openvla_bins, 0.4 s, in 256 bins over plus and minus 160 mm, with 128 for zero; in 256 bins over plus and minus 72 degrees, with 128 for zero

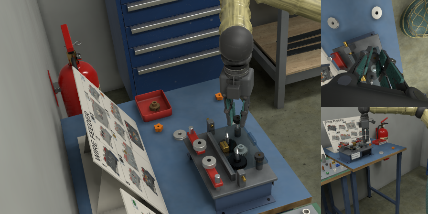R 211 25 1349, 11 78 61, 94 12 -32, 21. Camera 1009, -11 -79 -61

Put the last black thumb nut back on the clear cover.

129 133 132 128 128 128 0
